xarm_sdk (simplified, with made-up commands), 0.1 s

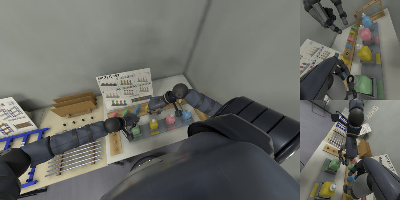R 343 -209 257, 3 4 -100, 49 87 5, 13, tips 14 27 125, 15 67 126, 7 43 74, -10 40 66, -21 39 59. L 378 -79 157, 0 0 -100, -34 94 0, 10, tips 18 -29 107, 18 -63 108, 6 -44 66, -10 -41 59, -22 -41 53. Base. Head -31 56. Camera 111 -36 829, 48 -29 -83, -52 -85 0
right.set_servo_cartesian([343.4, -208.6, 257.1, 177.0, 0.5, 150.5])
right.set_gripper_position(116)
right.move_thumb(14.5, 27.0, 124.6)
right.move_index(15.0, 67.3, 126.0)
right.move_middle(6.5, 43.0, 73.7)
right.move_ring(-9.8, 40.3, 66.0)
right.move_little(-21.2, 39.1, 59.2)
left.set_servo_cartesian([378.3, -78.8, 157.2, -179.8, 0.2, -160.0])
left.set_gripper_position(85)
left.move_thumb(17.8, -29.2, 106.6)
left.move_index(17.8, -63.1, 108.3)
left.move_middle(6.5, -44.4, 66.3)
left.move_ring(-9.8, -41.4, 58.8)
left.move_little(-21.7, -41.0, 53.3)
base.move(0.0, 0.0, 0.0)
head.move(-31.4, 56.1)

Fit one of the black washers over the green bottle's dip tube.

right.set_servo_cartesian([343.4, -208.9, 257.0, 177.0, 0.5, 150.5])
right.move_thumb(14.6, 26.6, 124.6)
right.move_index(14.9, 67.0, 125.9)
right.move_middle(6.5, 43.2, 73.5)
right.move_ring(-9.8, 40.3, 65.8)
right.move_little(-21.2, 38.9, 58.7)
left.set_servo_cartesian([378.1, -79.5, 151.6, -179.8, 0.2, -159.9])
left.set_gripper_position(0)
left.move_thumb(17.2, -30.9, 104.9)
left.move_index(18.0, -58.3, 106.6)
left.move_middle(6.5, -43.9, 66.6)
left.move_ring(-9.8, -41.0, 59.5)
left.move_little(-21.1, -40.2, 54.0)
